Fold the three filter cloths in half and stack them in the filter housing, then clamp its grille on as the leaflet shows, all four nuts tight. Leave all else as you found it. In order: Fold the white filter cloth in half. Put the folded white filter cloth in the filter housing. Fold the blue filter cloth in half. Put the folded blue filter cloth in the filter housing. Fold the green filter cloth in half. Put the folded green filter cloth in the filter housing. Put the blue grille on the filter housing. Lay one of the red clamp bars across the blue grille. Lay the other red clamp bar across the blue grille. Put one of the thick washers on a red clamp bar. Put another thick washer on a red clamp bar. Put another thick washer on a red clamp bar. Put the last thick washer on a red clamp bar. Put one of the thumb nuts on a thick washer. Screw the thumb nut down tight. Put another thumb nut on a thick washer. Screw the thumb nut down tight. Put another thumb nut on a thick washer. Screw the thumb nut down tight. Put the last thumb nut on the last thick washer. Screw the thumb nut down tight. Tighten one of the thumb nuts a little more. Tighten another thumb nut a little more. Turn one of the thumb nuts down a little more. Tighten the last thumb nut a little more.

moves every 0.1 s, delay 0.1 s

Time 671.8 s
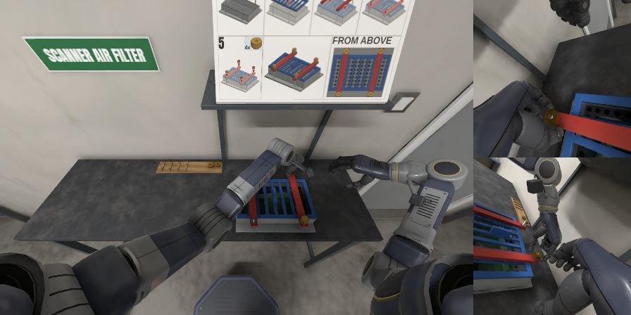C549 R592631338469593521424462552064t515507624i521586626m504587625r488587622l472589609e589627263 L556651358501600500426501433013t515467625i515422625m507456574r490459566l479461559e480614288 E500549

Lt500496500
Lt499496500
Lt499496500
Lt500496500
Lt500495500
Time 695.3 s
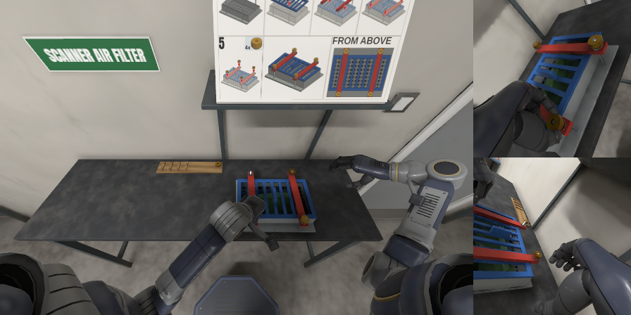C549 R592631339469593521424462552064t515507624i521586626m504587625r488587622l472589609e589627263 L514651308500600500443500418009t509470625i522436626m507455569r490459561l479459556e446640245 E500549

Lt499485498i501513497
L499500500t496496499i503504499
Lt496499499i504501499r500500501
Lt495501500i504498500
Lt498503500i502497500
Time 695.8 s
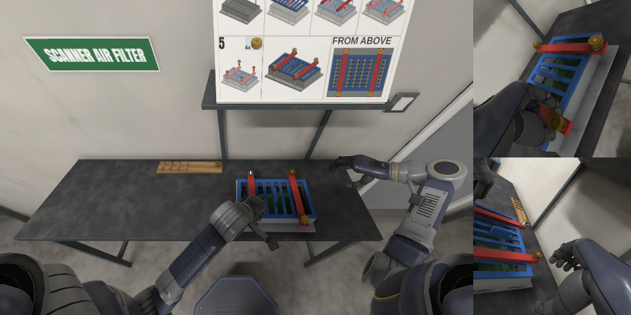C549 R592631339469593521424462552064t515507624i521586626m504587625r488587622l472589609e589627263 L514651308500600500443500418003t500466624i530440625m507455569r490459562l479459556e446640245 E500549

Lt505506500i496493500
Lt513508500i489492500
Lt516507500i485494500
Lt512503500i488498500
Lt507496499i495505499
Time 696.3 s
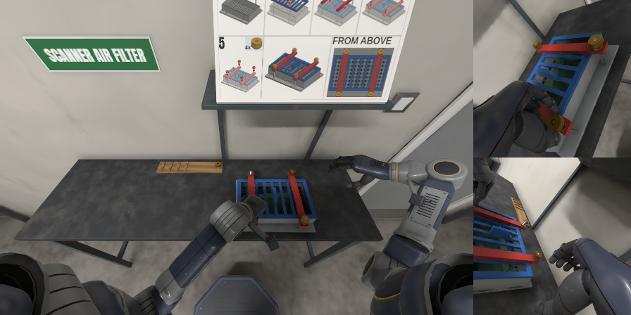C549 R592631338469593521424462552064t515507624i521586626m504587625r488587622l472589609e589627263 L514651308500600500443500418016t512475625i518431626m507455569r490459562l479459556e446640245 E500549

Lt503490498i500511498
Lt501487498i501513498
Lt498489498i501511498
Lt497489498i502510498
Lt497489497i504511497
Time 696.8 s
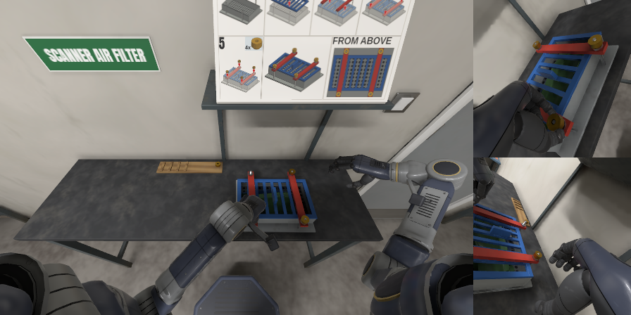C549 R592631338469593521424462552064t515507624i521586626m504587625r488587622l472589609e589627263 L514651308500600500443500418011t515471625i515435626m507455569r490459562l479459556e446640245 E500549

Lt496488497i505511497
Lt496487497i505512497
Lt496486498i504512497
Lt497485498i503513497
Lt498484498
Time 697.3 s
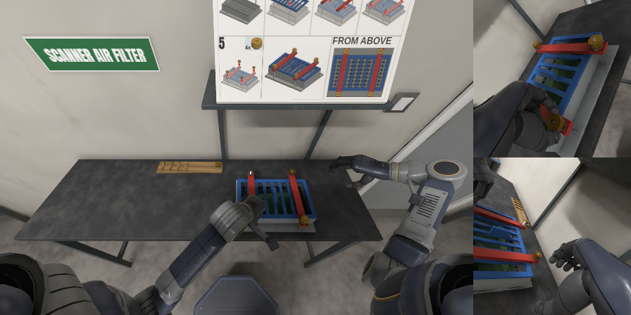C549 R592631339469593521424462552064t515507624i521586626m504587625r488587622l472589609e589627263 L514651308500600500443500418007t506469625i525438626m507455569r490459562l479459556e446640245 E500549

Li500513497
Lt496497499i503502499
Lt495500499i505499499
Lt496502500i503498500
Lt502505500i499495500
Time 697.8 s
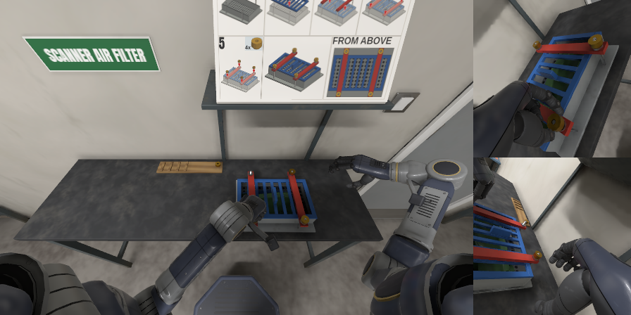C549 R592631338469593521424462552064t515507624i521586626m504587625r488587622l472589609e589627263 L514651308500600500443500418003t499466624i531440625m507455569r490459562l479459556e446640245 E500549

Lt509508500i491492500
Lt516508500i486492500
Lt515506500i487495500
Lt509499500i492502500
Lt504492499i498509499
